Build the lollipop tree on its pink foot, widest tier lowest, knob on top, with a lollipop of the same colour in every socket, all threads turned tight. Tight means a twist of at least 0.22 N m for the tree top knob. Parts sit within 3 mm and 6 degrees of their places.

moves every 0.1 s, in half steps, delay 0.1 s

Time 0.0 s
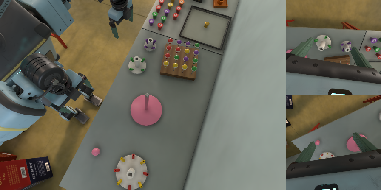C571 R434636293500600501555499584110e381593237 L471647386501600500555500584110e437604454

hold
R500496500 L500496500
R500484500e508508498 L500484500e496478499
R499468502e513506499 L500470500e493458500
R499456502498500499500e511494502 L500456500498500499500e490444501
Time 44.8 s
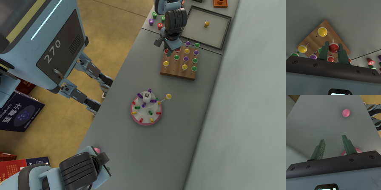C571 R458650235500600499437500578050e385590208 L523664361497600492455506589025e500607439

L448504426470500516500e498518492
L458504422468500515500e500520486
L466504418467502514500e500526481
L473506418467502517500
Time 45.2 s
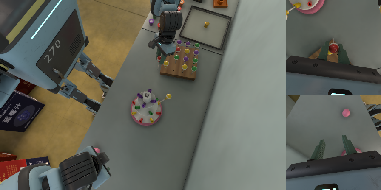C571 R458650234500600499437500578050e385590208 L513666345486594470455521587025e500611435

L480500413468500515500
L489502414470500514500
L496510426476500511500
L501516443484500506500
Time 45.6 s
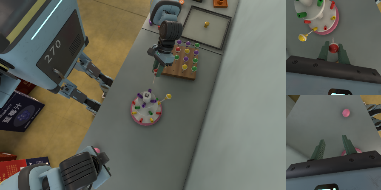C571 R458650234500600499437500578050e385590208 L511666328477585453452533582025e500619427

L502512468
hold
L500500500500500500500
hold
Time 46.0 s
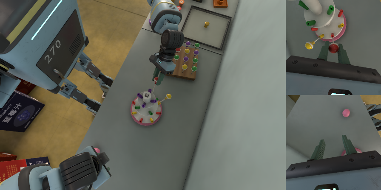C571 R458650234500600499437500578050e385590208 L511668323475582449452536580025e500621424

L500502500
L499508494498500503500
L498514492496502507500
L496518488
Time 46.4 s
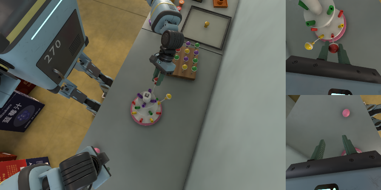C571 R458650234500600499437500578050e385590208 L511670322473581448452536580025e499622423

L494518487
L493524486
L494526484
L495516489
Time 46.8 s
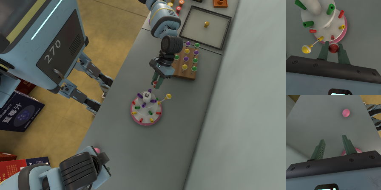C571 R458650234500600499437500578050e385590208 L509675318472580447452536580025e499625420

L498506496498500499522
hold
L500500500500500500500
hold
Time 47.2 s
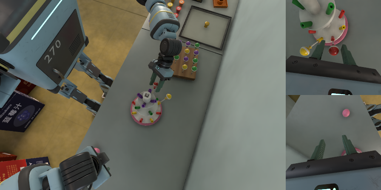C571 R458650234500600499437500578050e385590208 L509675318472580447452536580047e498626420

L502496504
L508476520501500498500e506478516
L518456538504500498500
L519464555514498493497
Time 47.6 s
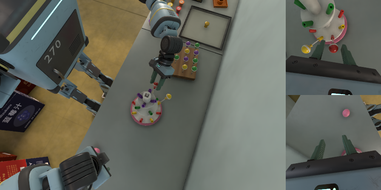C571 R458650234500600499437500578050e385590208 L511670322473581448452536580047e499621424

L514488566527498489500
L515498568532500485500
L520502564534500484500
L524506561534500484500
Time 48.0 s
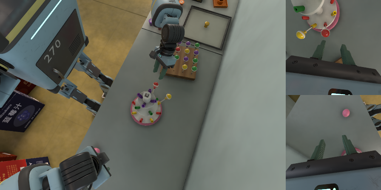C571 R458650234500600499437500578050e385590208 L514669336483593466454523586044e501615428

L531504559533500483496
L536502557533500483500
L539500554532498485500e510470492
L536500543528498487500
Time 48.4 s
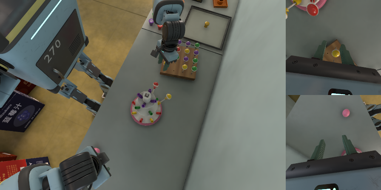C571 R458650234500600499437500578050e385590208 L522669349494599489455507589040e502609428

L533500534522500488500
L518500519514500493500
hold
hold
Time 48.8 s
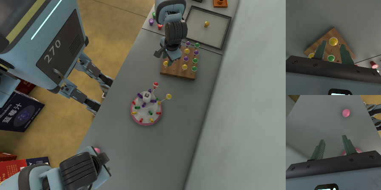C571 R458650234500600499437500578050e385590208 L526669353500600500455500589040e503607426

L500522500
L500542500498502499500
L498550499
L500540500
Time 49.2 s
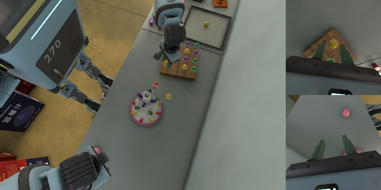C571 R458650234500600499437500578050e385590208 L526677353500600500456500590040e503610426

L500524500
hold
L498500499
L500500500500500500480
L500500500
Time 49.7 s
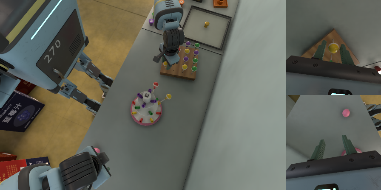C571 R458650234500600499437500578050e385590208 L526679353500600500456500590035e502612426

L500500500
hold
L500494500
L499466502500500500494
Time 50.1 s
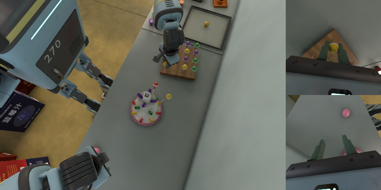C571 R458650234500600499437500578050e385590208 L526679353500600500456500590025e502612426

L494436498
L473428482489500498500e505468515
L451444465480500494500
L430472450472500491500
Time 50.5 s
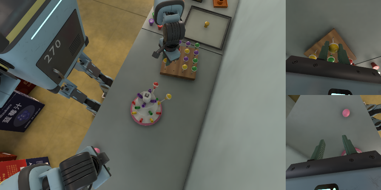C571 R458650234500600499437500578050e385590208 L522667351502600495456506589025e503607429

L420494440466500490500
L413504436464502489500
L411502435463502488500
L411502435463502488500e490538493
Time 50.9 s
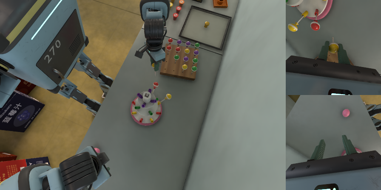C571 R458650234500600499437500578050e385590208 L505665338511595471458531585025e501613431

L415504437464500489500e490542486
L432512443471500493500
L456518454480502494500
L480512472489502495500
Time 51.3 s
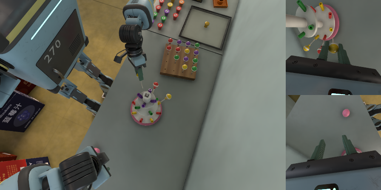C571 R458650234500600499437500578050e385590208 L489667325517585450461552576025e498622427

L494504491
hold
hold
hold
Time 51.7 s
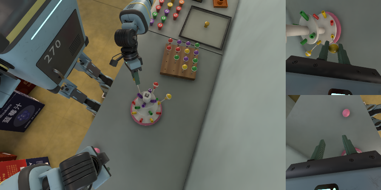C571 R458650234500600499437500578050e385590208 L488668323518583447463556574025e498623426

hold
hold
L503502499
hold
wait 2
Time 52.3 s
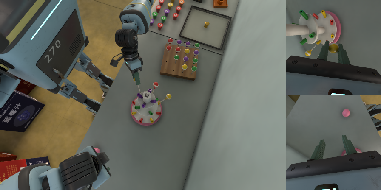C571 R458650234500600499437500578050e385590208 L488669323518583447463555574025e498623426

L501506496499500502500
L504512491498502503500
L506516487
L505518484
L505524484
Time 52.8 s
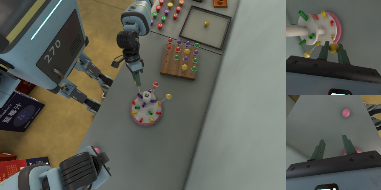C571 R458650234500600499437500578050e385590208 L489671321517583446463556574025e498625425

L505526484
L504516491
L502504497498500499522
hold
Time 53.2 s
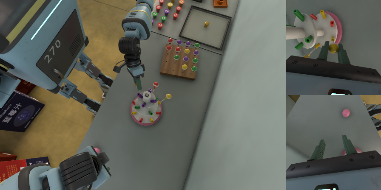C571 R458650235500600499437500578050e385590208 L490675318517582446463556574026e497627423

hold
hold
L499496504e504490501
L499474523502500501500
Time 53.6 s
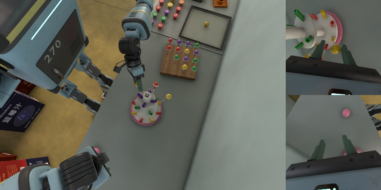C571 R458650234500600499437500578050e385590208 L490675318517582446463556574047e497627424

L505454544506500502500
L528464566514498504500
L552486582522498507497
L566500589525498509500e500448555
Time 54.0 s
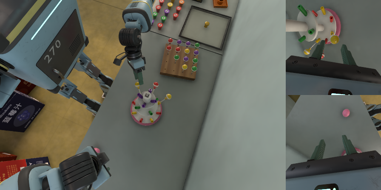C571 R458650234500600499437500578050e385590208 L495668331515587454460548578044e498618433

L570502587526500508500
L570502587526500508500
L569504588528498509497
L572502588528498509500
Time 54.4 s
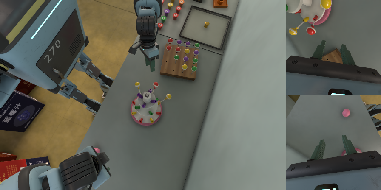C571 R458650234500600499437500578050e385590208 L508669348510595469458532585041e497610443

L572502588528500509500e497472519
L570502587526500508500e500474514
L568502585526498508500e501480510
L559504577524498506500e501488503
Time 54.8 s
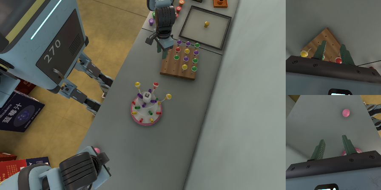C571 R458650234500600499437500578050e385591208 L523669367503599488456512589041e497605446

L550498562519498503497e501488498
L527500535512500503500
L508502513
hold
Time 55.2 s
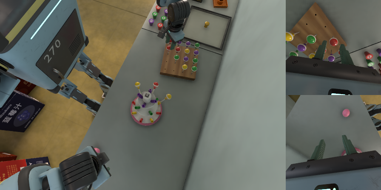C571 R458650234500600499437500578050e385590208 L531669378499600500455500589038e497603446

hold
hold
hold
L501522498
L501544498
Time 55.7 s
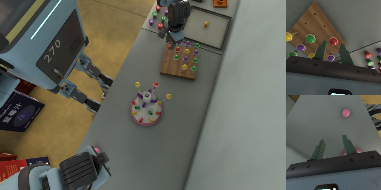C571 R458650234500600499437500578050e385590208 L531669378500600500455500589038e497604446

L500550500
L500540500
L498522499499500497500
L498508499
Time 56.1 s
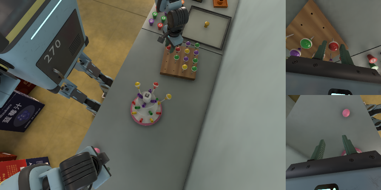C571 R458650234500600499437500578050e385590208 L531679378500600500455500589038e497608445

hold
L500500500500500500482
hold
hold
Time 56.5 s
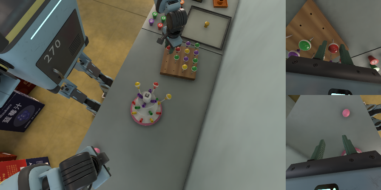C571 R458650234500600499437500578050e385590208 L531679378501600500455500589026e496608445

hold
L500494500
L500464500500500500494
L495434497
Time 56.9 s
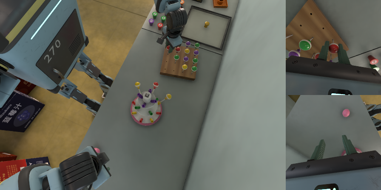C571 R458650234500600499437500578050e385590208 L531676378501600500455500589025e496607445

L476428482499504494500
L452444464499506490500e504476501
L431470448497508486500e508488488
L420492436497510483500e511504476
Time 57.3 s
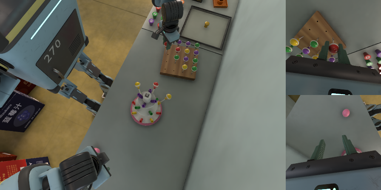C571 R458650234500600499437500578050e385590208 L522664371508600499459504591025e497602445

L415504432495512482500e514514464
L415502430495512482500
L413502431495512482500
L415502432495512482500
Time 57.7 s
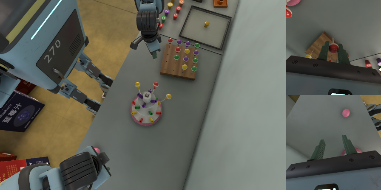C571 R458650234500600499437500578050e385590208 L504665356521598494468513594025e501606435

L416502431495512482500e519522412
L418502427496510481500e515522397
L422502425496510481500e509524384
L426500420496512481500e499524377
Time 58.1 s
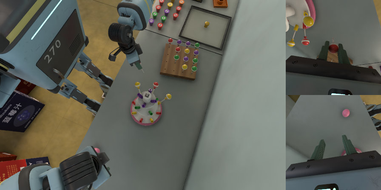C571 R458650234500600499437500578050e385590208 L485665338536593488479520596025e504611414

L432504415497512483500e491524372
L442500407496512481500e479516371
L452504402496512481500e470512378
L463502399495510482500e464506390
